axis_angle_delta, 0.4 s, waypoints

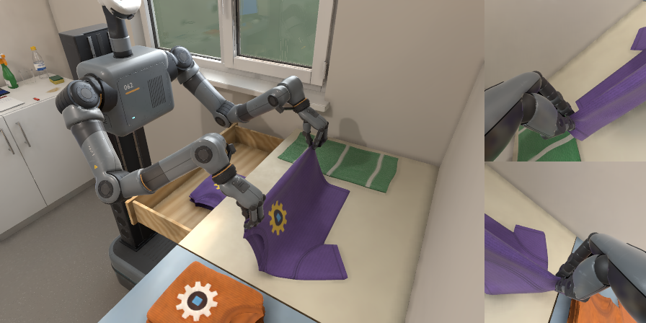R 680 -181 302, 7 1 -100, 100 0 7, 0, tips 17 35 124, 24 50 125, 6 50 125, -13 47 121. L 677 253 301, 6 0 -100, -100 0 -6, 0, tips 16 -35 124, 24 -51 125, 6 -52 125, -13 -48 121. Base. Camera 997 -703 911, -45 69 -57, 84 54 -2

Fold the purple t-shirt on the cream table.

right position: -2.9 0.0 -2.5; rotation: -0.11 -0.99 -0.01 3.1; thumb: 0.6 4.0 -2.2; index: -0.2 -2.5 -1.3; middle: 0.0 -1.3 -0.7; ring: 0.0 0.0 0.0
left position: -2.8 0.0 -2.5; rotation: -0.03 -1.00 0.03 2.6; thumb: 0.7 -4.2 -2.3; index: -0.2 2.6 -1.3; middle: 0.0 1.3 -0.7; ring: 0.0 0.0 0.0
base: 0.0 0.0 0.0
